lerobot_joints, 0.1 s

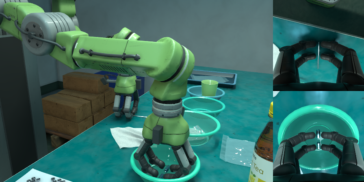R joints -1 59 -1 31 145 108 146, 692 -190 4, 0 0 -100, 100 0 0, 12, tips 18 -14 131, 18 14 130, -18 14 130, -18 -14 130. L joints -21 -16 61 65 54 -140 -3, 451 56 -3, 0 0 -100, -20 98 0, 9, tips 18 12 130, 18 -13 130, -18 -13 130, -18 13 130. Torso joints 605. Camera 864 -633 354, -45 83 -31, 88 48 0
{"right_j1.pos": -0.7, "right_j2.pos": 59.1, "right_j3.pos": -1.1, "right_j4.pos": 31.4, "right_j5.pos": 145.2, "right_j6.pos": 108.4, "right_j7.pos": 145.8, "right_grip.pos": 9, "right_thumb_x.pos": 18.4, "right_thumb_y.pos": -13.9, "right_thumb_z.pos": 130.7, "right_index_x.pos": 18.4, "right_index_y.pos": 13.8, "right_index_z.pos": 130.4, "right_middle_x.pos": -18.4, "right_middle_y.pos": 13.6, "right_middle_z.pos": 130.4, "right_ring_x.pos": -18.4, "right_ring_y.pos": -13.9, "right_ring_z.pos": 130.2, "left_j1.pos": -21.0, "left_j2.pos": -16.4, "left_j3.pos": 60.6, "left_j4.pos": 64.8, "left_j5.pos": 53.8, "left_j6.pos": -139.9, "left_j7.pos": -3.4, "left_grip.pos": 7, "left_thumb_x.pos": 18.4, "left_thumb_y.pos": 12.2, "left_thumb_z.pos": 130.4, "left_index_x.pos": 18.4, "left_index_y.pos": -13.1, "left_index_z.pos": 130.3, "left_middle_x.pos": -18.4, "left_middle_y.pos": -13.2, "left_middle_z.pos": 130.3, "left_ring_x.pos": -18.4, "left_ring_y.pos": 12.9, "left_ring_z.pos": 130.3, "t1.pos": 604.9}

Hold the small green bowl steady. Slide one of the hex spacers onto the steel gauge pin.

{"right_j1.pos": -0.6, "right_j2.pos": 59.2, "right_j3.pos": -1.5, "right_j4.pos": 31.1, "right_j5.pos": 145.5, "right_j6.pos": 108.0, "right_j7.pos": 145.8, "right_grip.pos": 2, "right_thumb_x.pos": 18.4, "right_thumb_y.pos": -7.9, "right_thumb_z.pos": 130.7, "right_index_x.pos": 18.4, "right_index_y.pos": 8.8, "right_index_z.pos": 130.4, "right_middle_x.pos": -18.4, "right_middle_y.pos": 8.6, "right_middle_z.pos": 130.4, "right_ring_x.pos": -18.4, "right_ring_y.pos": -9.9, "right_ring_z.pos": 130.2, "left_j1.pos": -20.9, "left_j2.pos": -16.4, "left_j3.pos": 60.4, "left_j4.pos": 64.8, "left_j5.pos": 53.6, "left_j6.pos": -139.7, "left_j7.pos": -3.6, "left_grip.pos": 1, "left_thumb_x.pos": 18.4, "left_thumb_y.pos": 8.2, "left_thumb_z.pos": 130.4, "left_index_x.pos": 18.4, "left_index_y.pos": -8.1, "left_index_z.pos": 130.3, "left_middle_x.pos": -18.4, "left_middle_y.pos": -8.2, "left_middle_z.pos": 130.3, "left_ring_x.pos": -18.4, "left_ring_y.pos": 7.8, "left_ring_z.pos": 130.3, "t1.pos": 604.6}
